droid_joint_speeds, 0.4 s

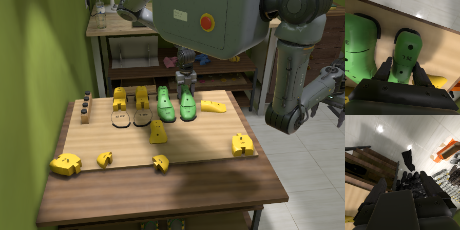R joints -1 0 4 101 1 -99 -5, 425 -277 162, 0 0 -100, 0 -100 0, 94. L joints 25 59 -67 93 -52 -29 -19, 320 367 65, -1 -1 -100, 82 -57 0, 56. Torso joints 639. Base. Camera -768 -568 892, 61 57 -55, 68 -73 -1

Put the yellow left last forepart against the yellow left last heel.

[0.00, 0.00, 0.00, 0.00, 0.00, 0.00, 0.00, 0.00, 0.06, 0.11, 0.08, 0.47, -0.33, -0.14, 0.40, 0.41, -0.001, 0.000, 0.000, 0.000]
